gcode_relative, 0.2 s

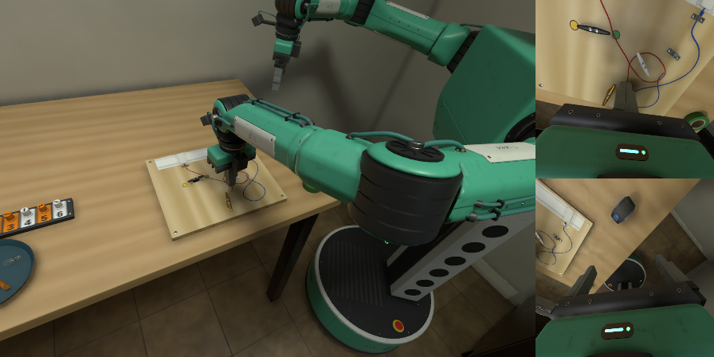R 630 -125 204, 0 0 -100, 0 -100 0, 110. L 682 205 55, 0 0 -100, -66 -75 0, 0. Camera 565 682 584, 3 -70 -71, -97 -19 14

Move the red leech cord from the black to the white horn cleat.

T1 G91 G1 X0.0 Y0.1 Z0.0
T2 G91 G1 X-34.3 Y0.3 Z-3.3 A0.4 B0.1 C2.5 S0.4
